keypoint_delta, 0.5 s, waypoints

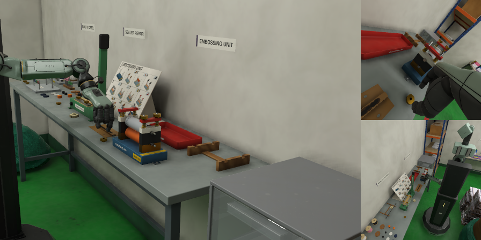R -307 465 1563, 0 100 -1, 75 0 -66, 26, tips 20 25 149, 20 87 150, 8 52 89, -13 48 80. Base. Camera 534, 1 26 96, 100 -3 0

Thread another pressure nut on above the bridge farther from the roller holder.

R501549504504501496503500508t500500500i500500500m500500500r500500500 B500500500
